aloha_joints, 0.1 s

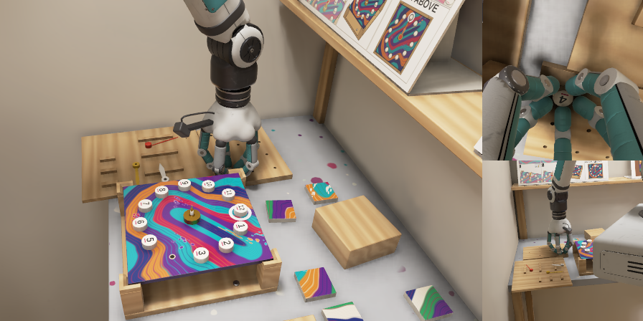R joints 31 51 96 0 33 -29, 535 -284 26, 0 0 -100, 100 -2 0, 22, tips 0 -19 145, 17 -6 145, 11 16 144, -10 15 145, -18 -6 144. Torso joints 787. Base. Camera -54 -497 510, 77 25 -59, 35 -94 5
[0.538, 0.889, 1.675, -0.004, 0.578, -0.514, 0.14, 0.000, -0.019, 0.145, 0.017, -0.006, 0.145, 0.011, 0.016, 0.144, -0.010, 0.015, 0.145, -0.018, -0.006, 0.144, 0.787, 0.000, 0.000, 0.000]

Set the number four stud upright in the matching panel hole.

[0.538, 0.894, 1.674, -0.004, 0.573, -0.513, 0.17, 0.000, -0.021, 0.146, 0.019, -0.006, 0.146, 0.013, 0.017, 0.146, -0.012, 0.017, 0.146, -0.020, -0.007, 0.146, 0.787, 0.000, 0.000, 0.000]
